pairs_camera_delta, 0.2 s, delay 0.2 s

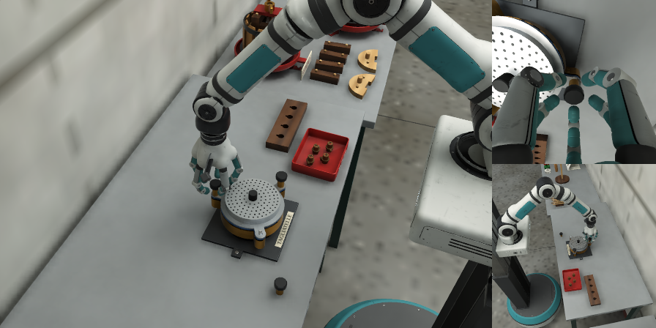R -76 46 1246, -1 72 70, -47 -62 63, 45, tips 0 -31 147, 29 -9 146, 18 25 147, -18 24 146, -29 -10 146. Base. Camera 1010, 2 -72 -69

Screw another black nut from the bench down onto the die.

position x=+0 y=+0 z=+0 rotation rx=+0.7 ry=-33.7 rz=-32.6 grip=-1 thumb thumb_x=+0 thumb_y=+0 thumb_z=-1 index index_x=+0 index_y=+0 index_z=+0 middle middle_x=+1 middle_y=+0 middle_z=+0 ring ring_x=+0 ring_y=+0 ring_z=+0 little little_x=+0 little_y=+0 little_z=+0
